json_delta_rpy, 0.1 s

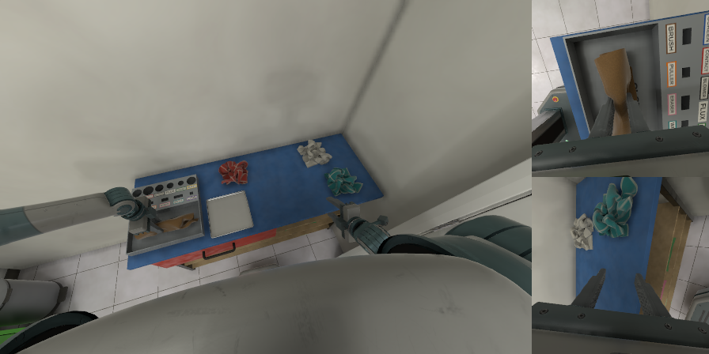R 366 -345 873, 71 0 -71, -71 -1 -71, 61. L 449 377 820, 0 0 -100, 100 7 0, 24. Base. Head -12 58. Camera 120 -14 1611, 52 -11 -85, -21 -98 0

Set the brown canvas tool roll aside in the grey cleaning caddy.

{"left": {"position": {"x": 1.2, "y": 0.4, "z": -0.5}, "rotation": {"roll": 0.0, "pitch": 1.6, "yaw": 0.0}, "grip": 0.12}}
